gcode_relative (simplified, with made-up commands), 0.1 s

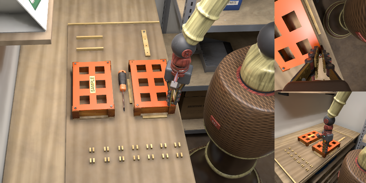R 351 -104 87, 0 0 -100, -73 69 0, 8. Base. Camera 978 623 1208, -35 -55 -75, -87 48 5

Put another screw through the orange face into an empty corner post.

G91 G1 X0.5 Y1.3 Z0.0 A0.0 B0.0 C-12.8 S0.0
